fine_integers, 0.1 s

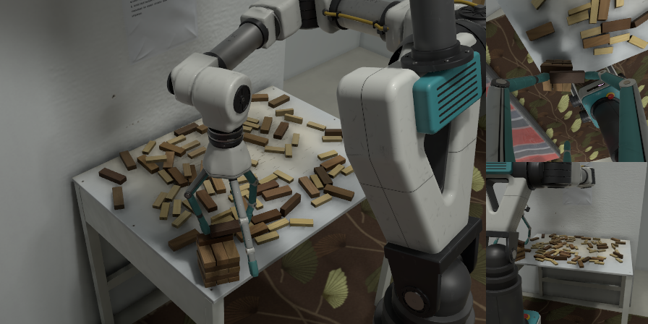R 374 78 104, -6 2 -100, -85 -53 4, 139, tips 0 -44 198, 40 22 200, -119 69 177. Base. Camera -222 681 881, 55 -59 -59, -73 -69 1
37430,7840,10351,27381,-15143,-994,13917,0,-4408,19763,4040,2186,19951,-11925,6934,17701,0,0,0

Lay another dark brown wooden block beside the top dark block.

36732,10855,10317,27241,-15522,-1145,12394,0,-4103,19725,3704,1742,19890,-11903,6929,17706,-2,2,2
